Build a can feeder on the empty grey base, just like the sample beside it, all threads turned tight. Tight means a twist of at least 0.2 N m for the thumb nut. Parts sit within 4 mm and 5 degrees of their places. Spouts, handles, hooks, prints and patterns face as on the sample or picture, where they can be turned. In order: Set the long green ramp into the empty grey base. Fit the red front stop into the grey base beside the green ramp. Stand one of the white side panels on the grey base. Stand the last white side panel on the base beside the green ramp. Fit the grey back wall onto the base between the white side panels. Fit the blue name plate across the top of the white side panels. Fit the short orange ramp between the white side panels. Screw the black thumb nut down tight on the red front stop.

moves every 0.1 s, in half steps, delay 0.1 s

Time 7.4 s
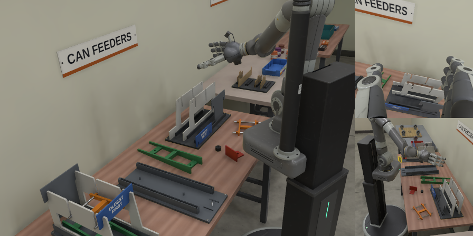C528 R531629637416529546544486589152t500408676i530590678m500590678r470590678e608553525

hold
B499500505
B497500518
R500500498 B494500535
B491500550
B489499560
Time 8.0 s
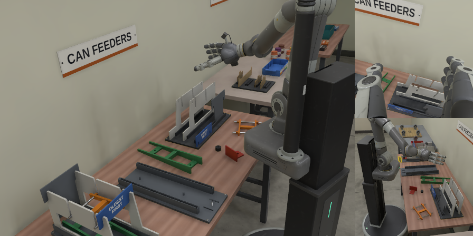C528 R525629629413529539537486592152t500408676i530590678m500590678r470590678e609553524

R500498498 B489499564
B489499563
B490499557
B492500546
B494500531
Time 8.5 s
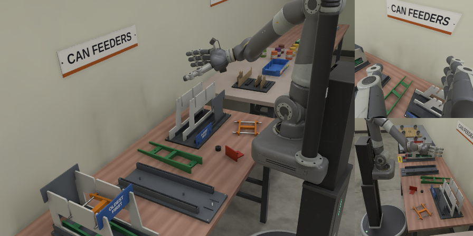C528 R507629601406529518515486598152t500408676i530590678m500590678r470590678e614553519

B497500515
R501502504
R501502504
hold
hold
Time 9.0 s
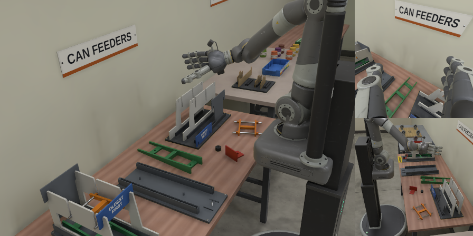C528 R505629597405529514511486598152t500408676i530590678m500590678r470590678e615553519

R500502500500498498500
R496506501499496496500
R488514502498492490500
R482522503499488484500
R474530505500482478500
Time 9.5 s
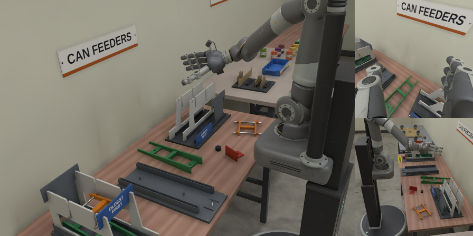C528 R504630597406533511507486599152t500408676i530590678m500590678r470590678e613553521

R472536503499478474500
R470540504501478471500
R470540502503478471500
R471540499503478471500
R471540499505478471500
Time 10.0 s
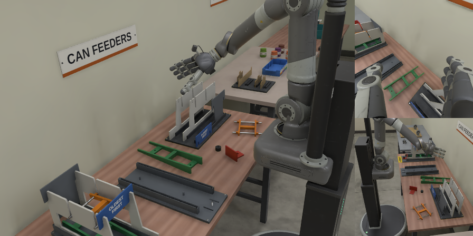C528 R496642597418557492482488597152t500408676i530590678m500590678r470590678e603552533

R471540499507478472500
R471538499509478472500
R471538495509478472500
R471540495511478473500
R473542495514478475500
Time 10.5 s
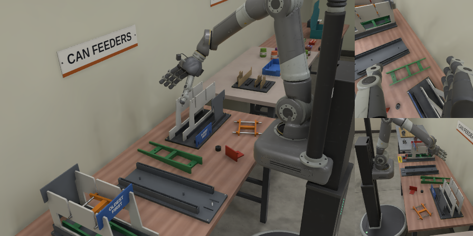C528 R488654596440578481458490590152t500408676i530590678m500590678r470590678e590554544

R472540493514478475500
R472540491516478475500
R472540491516478477500
R474540491518478476500
R476540490518478478500
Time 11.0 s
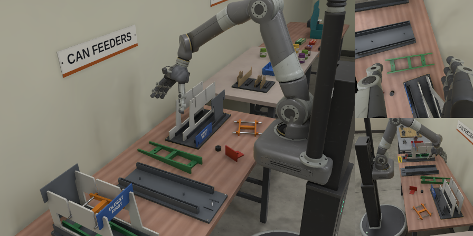C528 R481666595465592482437491577152t500408676i530590678m500590678r470590678e576559551

R480534490517480483500
R484528493513484485500
R491516496509492492500
R496508499506496497500
hold
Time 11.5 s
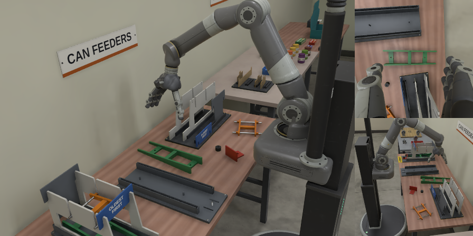C528 R477673593479597490425491566152t500408676i530590678m500590678r470590678e566563552

R500500500
hold
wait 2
R500508500e498510500
R500524500e498526500
R500540500e498538500
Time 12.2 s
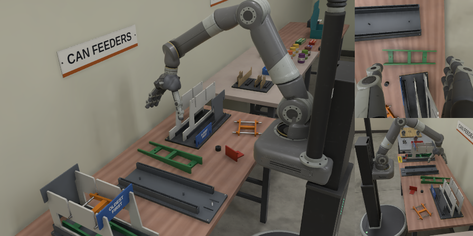C528 R477674593480597490425491566152t500408676i530590678m500590678r470590678e565564552

R500550500e496542503
R500550500e496542503
R500542500e498540500
R500536500e500538500
R500536500e500538500
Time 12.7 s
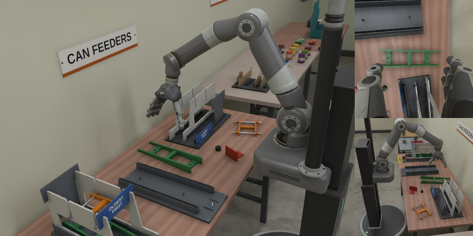C528 R477687593480597490425491566152t500408676i530590678m500590678r470590678e565575552

R500532500e502538500
R500520500e506532497
R502506500
hold
R500500500
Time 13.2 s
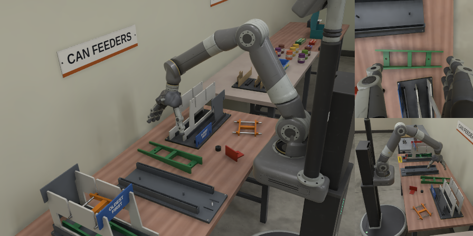C528 R477694593480597490425491566152t500408676i530590678m500590678r470590678e566583551

hold
hold
Ri500502499r500502499
Ri500510495r500510495
Ri500520490r500520490
Ri500523487r500523487
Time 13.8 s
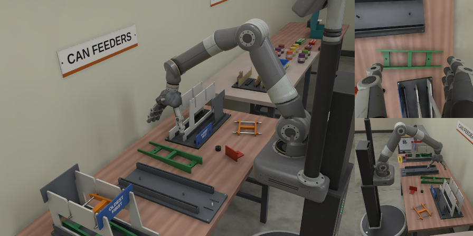C528 R477693593480597490425491566152t500408676i530593677m500590678r470593677e565583552

Ri500523484r500523484
Ri500515488r500515488
Ri500509492r500509492
Ri500504497r500504497
hold
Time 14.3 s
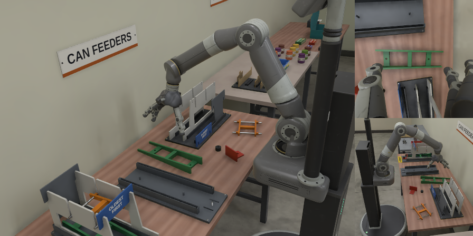C528 R477694593480597490425491566152t500407676i530623658m500590678r470623658e565583552

R500502500t500508500m500493500
R500506500t500512500m500488500
R502518500t500511500m500489500
R502536500t500509499m500490499
R502554500t500507499m500489499
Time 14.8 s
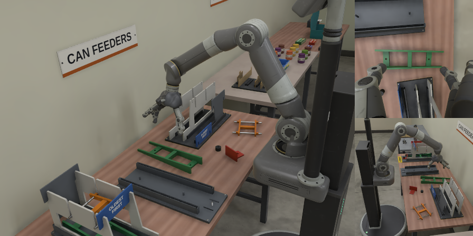C528 R477695593480597490425491566137t500418677i530625657m500579679r470625657e565583552

R504568497t500507500m500489500
R504574499500498500500t500506500m500488500
R504576499t500507500m500488500
R502570500500500500500t500508500m500488500
R502556498t500508499m500488500
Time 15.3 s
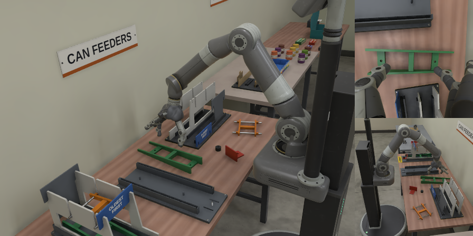C528 R478714593480597490424492565109t500428676i530625657m500561678r470625657e558588557

R502540498t500509499m500488500
R502522500t500509500m500488500
R500508502t500509500m500488500
Rt500510500m500488500
Rt500510500m500495500
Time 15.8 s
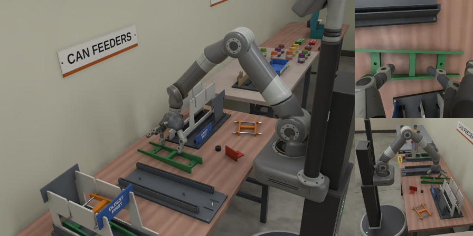C528 R478724592480597490425492565079t500440676i530625657m500543678r470625657e555591560

Rt500510500m500495500
Rt500512500
Rt500512500m500497500
Rt500512500
Rt500503500i500499501m500493499r500499501
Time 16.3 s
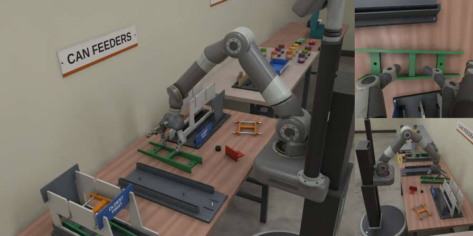C528 R478724592480597490425491565055t500456676i530625657m500534678r470625657e555591559

Rt500510498i500495504m500481495r500495504
R500502500t500505500i500500499m500495500r500500499
R500504500t500505500i500502498m500498501r500502498
R500510500t500504501m500500503
R500520500t500504500m500497501
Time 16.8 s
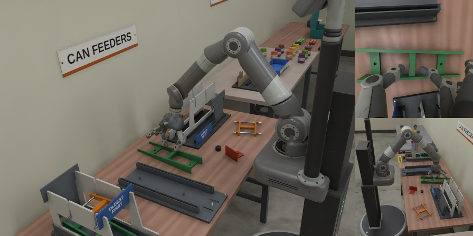C528 R478724592480597490425491565036t500466676i530623658m500525677r470623658e554592560

R500530500t500505500m500496500
R500536500t500505500m500494500
R500536500t500505500
R500532500t500505500m500495500
R500524500t500505500m500494500
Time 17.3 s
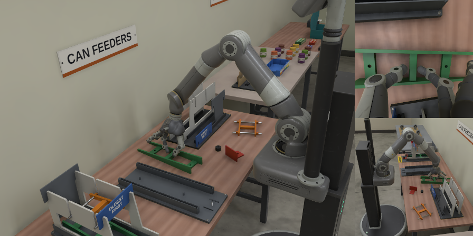C528 R478732592480598490425492565023t500472676i530625656m500519678r470625656e551595562

R502514500t500505500m500499500
R500506500t500506498i500498502m500489496r500498502
Rt500516493i500494505m500472486r500494505
Rt500526488i500493506m500458475r500493506
Rt500528487i500492506m500457473r500492506
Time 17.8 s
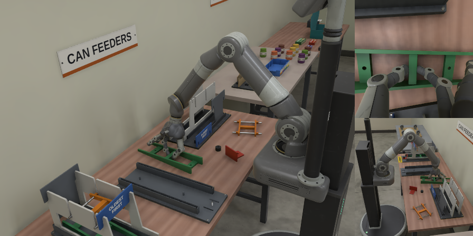C528 R478736592480597490425492565016t500477675i530623658m500515678r470623658e550597564

Rt500528487i500492506m500456473r500492506
R500498500i500492506r500492506
R500494500t500528487i500492505r500492505
R500480500500498500500i500492505r500492505
R500456498500496500500i500492505r500492505
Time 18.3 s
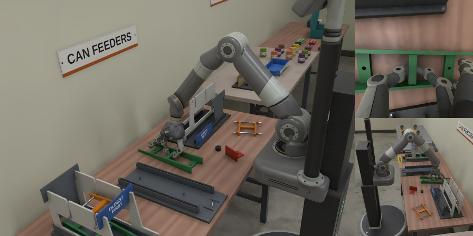C528 R478735592480597490425492565014t500477675i530611668m500515678r470611668e550597564

R499438494500492500500i500492505r500492505
R498432488500484500500i500492504r500492504
R497442484500474500500i500493503r500493504
R497462482500468500500i500494503r500494503
R498480478498466498500
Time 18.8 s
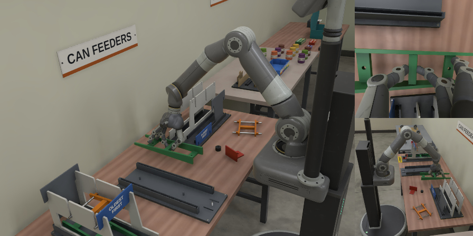C528 R477721590481597488417491555014t500477675i530598675m500515678r470599674e556591560

R496492476498464498500
R496498478500464500500
R496500476500464500500
R496500478500464500500
R496500478500464500500
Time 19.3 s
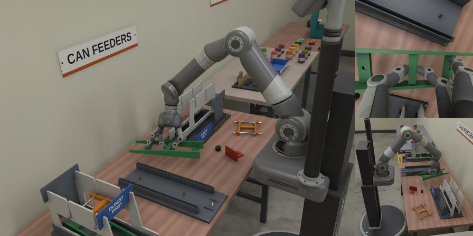C528 R476718584487597482403491523014t500477675i530595676m500515678r470596676e556591561

R498498478498464500500
R498498476498464498500
R496498476500464498500
R494500477500464500500
R496500476500464500500
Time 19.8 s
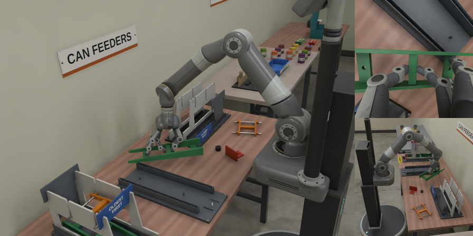C528 R475718577495597478401492488014t500477675i530595677m500515678r470596676e554593563

R498498476500466500500
R496498476500464500500
R496498476500464500500
R496498476500464500500
R496498476500464500500
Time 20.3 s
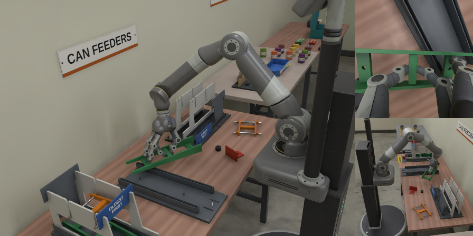C528 R474718571502597477411491455014t500477675i530595677m500515678r470596676e551595563

R496500476500464500500
R496500476500464500500
R498498476500466500500
R496498476500464500500
R496500476500464498500
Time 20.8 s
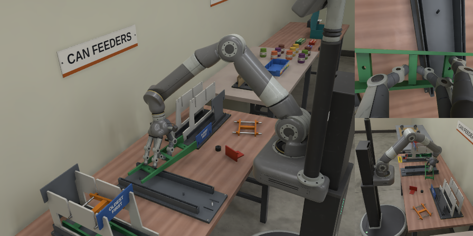C528 R473718565509597479430491429014t500477675i530595677m500515678r470596676e548597563

R496500476500464500500
R496498476500464500500
R497498474500464500500
R497500474500464500500
R496498476500464500500
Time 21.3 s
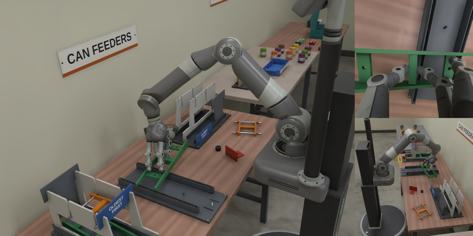C528 R472718557516597484462491408014t500477675i530595677m500515678r470596676e545599561

R496498476500466500500
R496498476500464500500
R497498474500464500500
R498498476500464500500
R498500476500464500500
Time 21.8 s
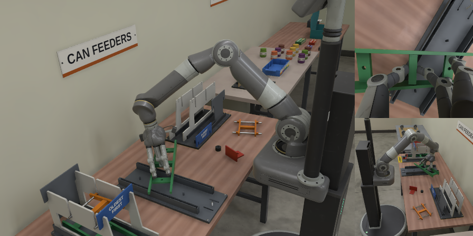C528 R471718551521597490496491401014t500477675i530595677m500515678r470596676e542601559

R497500474500464500500
R498498476500464500500
R498498476500464500500
R495498474500464500500
R495498474502464500500
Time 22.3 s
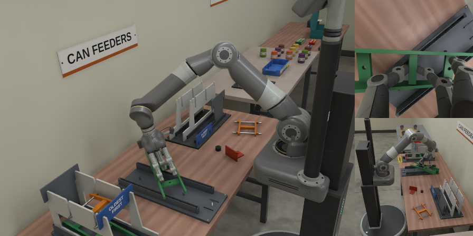C528 R470718544523597498531491405014t500477675i530595677m500515678r470596676e539602556

R498498476502466502500
R499498476500466502500
R498498476500464500500
R498498476500464500500
R498502476500464500500
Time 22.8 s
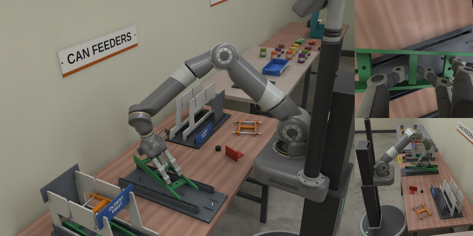C528 R469718538522597506561491421014t500477675i530595677m500515678r470596676e538602552

R498508476500466500500
R498516480500470500500
R499524484500478500500
R498526490500486500500
R499518496
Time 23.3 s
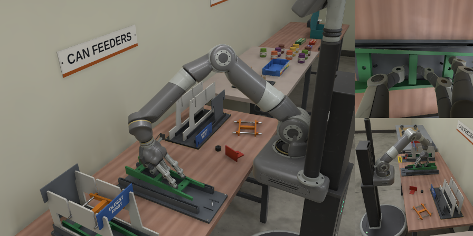C528 R468722532519597512582491443014t500477675i530595677m500515678r470596676e536603549

R500508500500498502500
hold
hold
hold
R500502500
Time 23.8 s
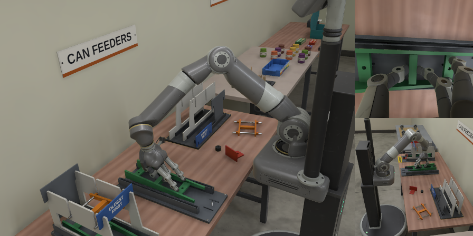C528 R468725531518597513584492446014t500477675i530595677m500515678r470596676e535604549

R502506502
R502512502498498500500
R502516502
R502518502
R502520500
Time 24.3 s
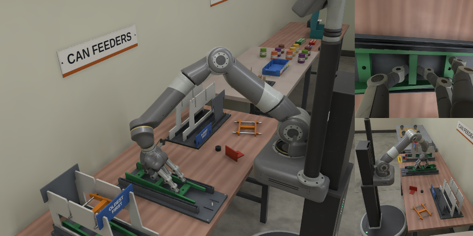C528 R469728532518598512584491446014t500477675i530595677m500515678r470596676e534606550

R502518500
R500516500
R500512500
R500506500
hold
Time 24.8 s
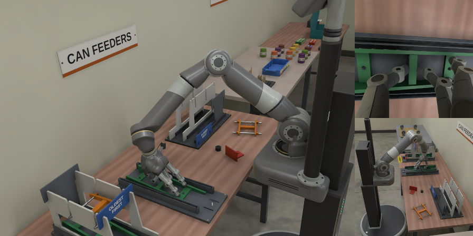C528 R469733531518598513584491446014t500477675i530595677m500515678r470596676e532608550

hold
Rt500515495m500476489
Rt500499500m500499500r500500501
R500498502t500498500m500501500r500501500
R500490502t500498500m500502500r500499500
R500470500t500497500m500503500r500499500
R502450500t500492500i500509496m500511499r500508495
R502442500t500488500i500517491m500515499r500517491
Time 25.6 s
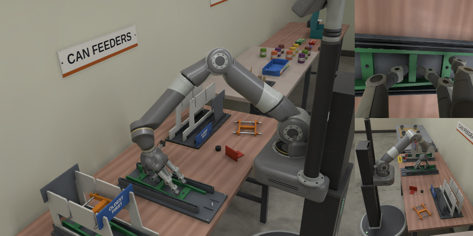C528 R469728532518598512584491447022t500474675i530595676m500519678r470596676e533606550

R500448500t500492500i500521487m500512500r500520488
R498464500t500497500i500518487r500515490
R500480500r500511491
Ri500508493r500509492
Rr500505496
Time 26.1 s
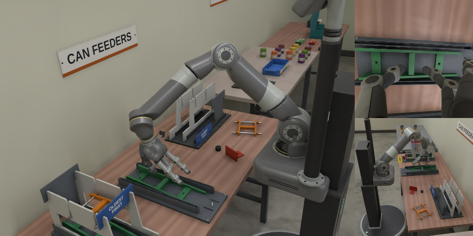C528 R469718532518598512584491446044t500465675i530620661m500532678r470620662e538601549

Ri500503497r500505496
R500500500
Rt500499500m500501500r500502498
Rt500491504i500496504m500509503r500497503
Rt500473507i500485512m500525505r500489509
Rt500455503i500474517m500545502r500477514
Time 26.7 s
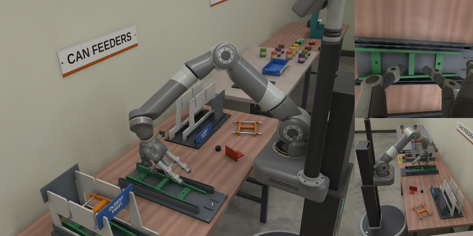C528 R469718532518598512584491446049t500463676i530624658m500535679r470622659e538601549

Rt500453497i500472516m500545497r500472516
Ri500481510m500528496r500479510
Rm500515496
Rt500492497
hold
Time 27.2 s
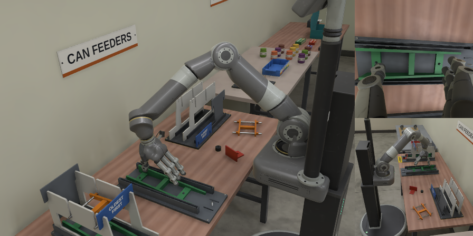C528 R469718532518598512584491446152t500411678i530592677m500587679r470592677e538601549

Rt500502499i500495501m500497500r500495501
R502500502500502500500t500511499i500487500m500488500r500487500
R507498505500504500500r500488500
R519498513500512500500t500510499i500491499m500490499r500489499
R530496521500522500500t500507500i500490500m500490500r500489500
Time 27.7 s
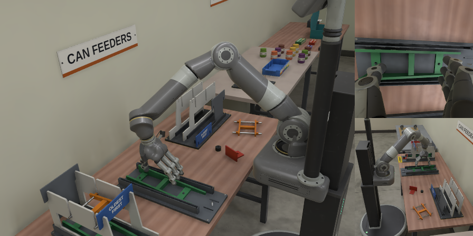C528 R469718532518598512583491445138t500418676i530579679m500579679r470579678e538601549

R542494529500530500500t500507500i500489500m500489500r500488500
R549494533498534500500t500506500i500489500m500488500r500488500
R551494535498536500500t500507500i500489500m500489500r500488500
R552494537500536500500t500508500i500489500m500489500r500488500
R553494535500536500500t500509500i500489500m500488500r500488500
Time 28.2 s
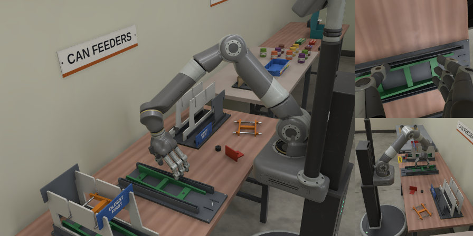C528 R481717540520598506565491424111t500428676i530564678m500562678r470561678e547594553

R553492535498538498500t500509500i500489500m500488500r500488500
R554492537498538498500t500510500i500488500m500488500r500488500
R554494537500536500500t500510500i500488500m500488500r500488500
R553494535500536500500t500511500i500488500m500488500r500488500
R551494535498536500500t500510500i500488500m500488500r500488500
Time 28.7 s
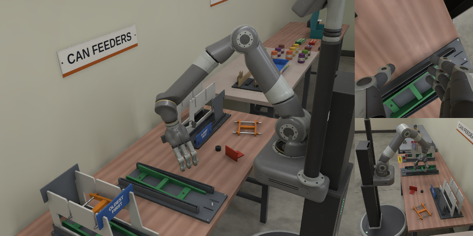C528 R494715548521598499537491408084t500439676i530548678m500546678r470545678e560587555

R551494535498536500500t500510500i500488500m500488500r500488500
R553494535500536498500t500511500i500487500m500489500r500495500
R553494535500536498500t500512500i500494500m500494500r500495500
R551494535500536500500t500512500i500495500m500496500r500496500
R553494535500536500500t500513499r500497500
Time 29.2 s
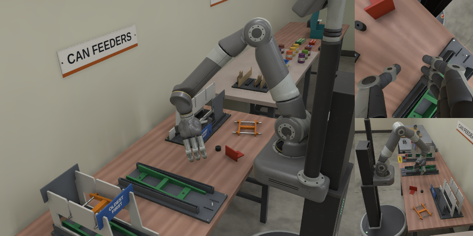C528 R511713558518598490499490400049t500456677i530529678m500528678r470529678e572581554

R555494534500536500500t500505500i500499500r500499500
R553494535500536500500t500508498i500495499m500496499r500496499
R553494535498536500500t500504500i500499500m500500499r500499500
R554494537498538500500t500505500m500501500
R553494535500538500500t500504499i500499499m500499500r500499500
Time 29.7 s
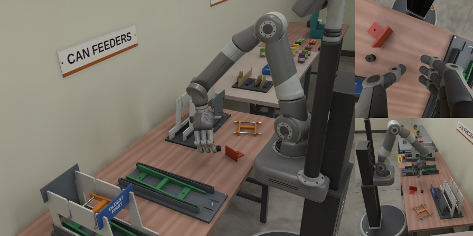C528 R525712568513598484465489407033t500468676i530525678m500524678r470525678e583577550

R553494535500536500500t500511497i500495499m500495499r500495499
R553494535500536500500t500502500i500501500m500501500r500501500
R553496535500536500500t500499501
R553496533500536498500
R551500533500534500500
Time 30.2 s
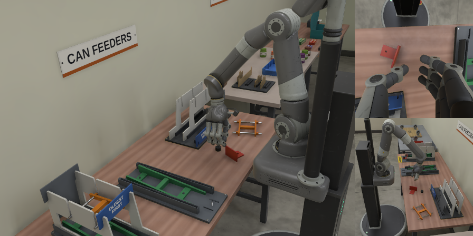C528 R539710577506598480437489423026t500475675i530523678m500524677r470524678e591574545

R548508530500532500500
R539518523502526500500
R526526518502518498500
R514522510500510498500
R505512505
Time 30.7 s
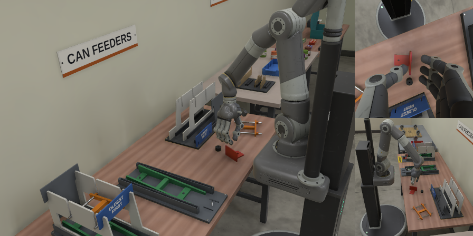C528 R552713585500598480416489446030t500472676i530525678m500526678r470525678e594574546

hold
R500502498
hold
R500500500
Rt500504500i500496500m500497500r500496500
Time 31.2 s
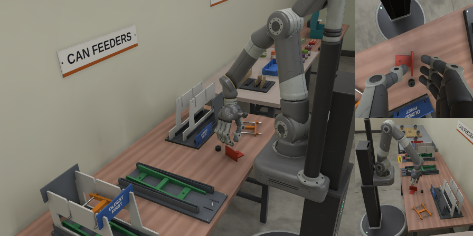C528 R552715585500598479416489448030t500472676i530525678m500526678r470525678e593574547

R500502500m500496500
R498508500t500505500i500495500m500496500r500496500
R498520498t500505500i500495500m500496500r500496500
R498532498t500504500i500495500m500496500r500496500
R500542498t500504500i500495500m500496500r500496500
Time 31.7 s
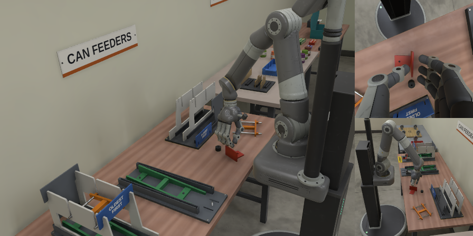C528 R552718585500598479416489447020t500478676i530519678m500521678r470520678e592575549

R500546500t500504500i500495500m500496500r500496500
R500542500502500502500t500504500i500495500m500496500r500496500
R500536500t500504500i500495500m500496500r500496500
R500524500t500504500i500495500m500496500r500495500
R500512500t500504500i500495500m500496500r500495500
